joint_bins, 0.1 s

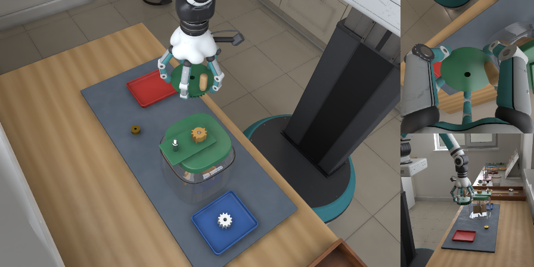R joints 19 39 108 0 33 -22, 539 -168 195, 0 0 -100, 100 5 0, 99, tips 0 -59 146, 57 -19 146, 34 47 146, -33 46 146, -54 -18 146. Torso joints 826. Base. Camera 874 262 766, -37 -42 -83, -80 60 6

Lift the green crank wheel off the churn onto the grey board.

130 139 125 128 120 135 136 128 128 128 128 128 128 128 128 128 128 128 128 128 128 128 128 128 128 128
